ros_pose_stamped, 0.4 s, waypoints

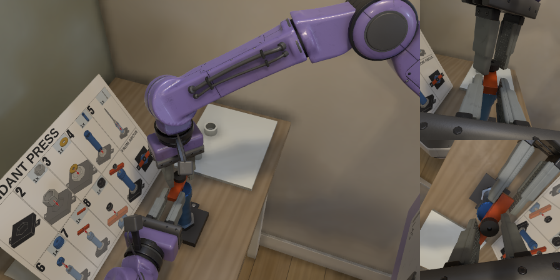R 556 -26 203, 0 0 -100, 58 81 0, 33. L 546 17 182, 20 -98 -9, -98 -20 0, 24. Base. Camera 256 383 871, 32 -58 -74, -88 -48 -1
right_pose: {position: {x: 0.5556, y: -0.0259, z: 0.2026}, orientation: {x: -0.304, y: -0.953, z: 0.000, w: 0.001}}
right_gripper: {position: 0.0334}
left_pose: {position: {x: 0.5459, y: 0.0168, z: 0.1817}, orientation: {x: 0.571, y: -0.467, z: 0.522, w: 0.429}}
left_gripper: {position: 0.0237}
base: {forward: 0.0000, left: 0.0000, turn_left: 0.000}

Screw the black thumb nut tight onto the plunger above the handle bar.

right_pose: {position: {x: 0.5563, y: -0.0264, z: 0.2032}, orientation: {x: 0.010, y: -1.000, z: -0.001, w: 0.001}}
right_gripper: {position: 0.0004}
left_pose: {position: {x: 0.5461, y: 0.0164, z: 0.1822}, orientation: {x: 0.570, y: -0.468, z: 0.521, w: 0.429}}
left_gripper: {position: 0.0000}
base: {forward: 0.0001, left: 0.0000, turn_left: 0.001}
